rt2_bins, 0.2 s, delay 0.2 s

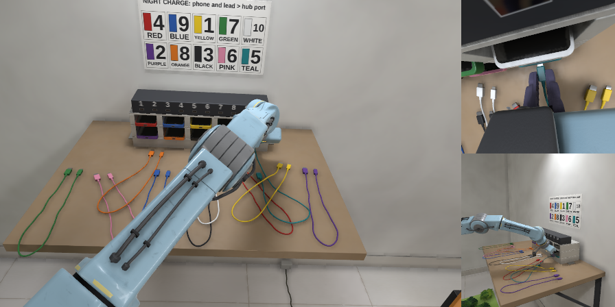R 875 -24 56, 55 22 -81, 37 -93 -1, 11. Camera 15 -242 609, 78 27 -56, 36 -93 5

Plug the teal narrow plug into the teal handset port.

0 128 128 128 128 128 128 255
